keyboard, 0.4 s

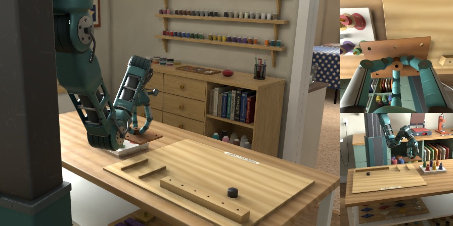R -109 434 1313, 1 100 -1, 24 -1 -97, 21, tips 0 -17 151, 16 9 152, -17 10 151. Base. Camera 1404, 1 27 96, 100 -2 0

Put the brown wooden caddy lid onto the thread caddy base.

> a39 r30 w81 k1 e1 x15 middle 0 1 1
